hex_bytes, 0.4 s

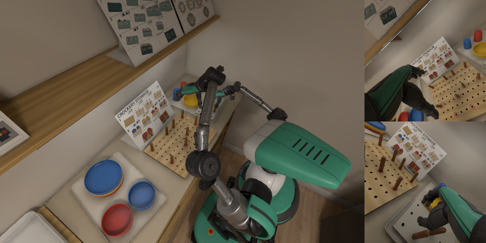R 255 874 937, -16 99 1, -96 -15 22, 35, tips 15 22 125, 24 72 126, 6 72 125, -10 40 66, -21 39 60. L 59 569 625, 0 100 0, 83 0 -55, 96, tips 15 12 123, 21 -106 124, 4 -106 125, -13 -107 122, -28 -104 102. Base. Camera 1895, 3 75 66, 100 -4 0

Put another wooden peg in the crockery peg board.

5D965283C81380F63EA0B800800800800800800800800800800800800800800800800800800800800800000800800800800800800800800800800800800800800800800800800
